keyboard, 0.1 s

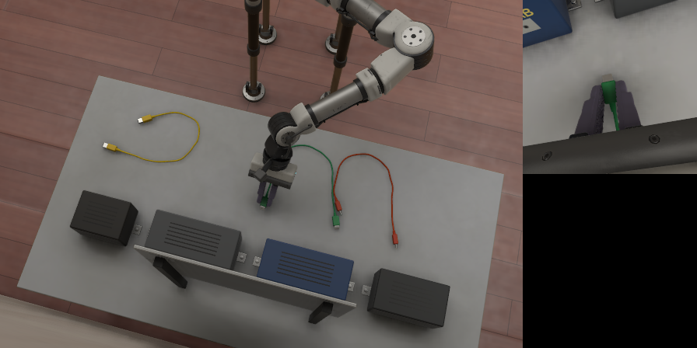R 1 1476 396, -20 81 -55, -95 -2 32, 16. Base. Camera 1509, -1 95 30, 100 1 0

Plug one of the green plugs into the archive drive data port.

> a15 r13 w5 x16
